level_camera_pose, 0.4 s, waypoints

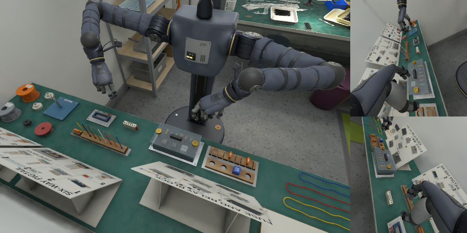R -294 585 602, 0 100 -1, 36 -1 -93, 36, tips 15 21 124, 23 72 125, 7 73 126, -10 40 66, -21 39 59. L 117 566 443, 0 100 0, 100 0 -3, 70, tips 15 -4 124, 24 -89 125, 6 -89 125, -10 -40 66, -22 -39 59. Base. Camera 796, -1 79 62, 100 2 0
R427646401500600499536499407036t500500500i500500500m500500500r500500500l500500500 L529641361500600500600500497070t500500500i500500500m500500500r500500500l500500500 B500500500

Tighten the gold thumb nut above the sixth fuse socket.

done
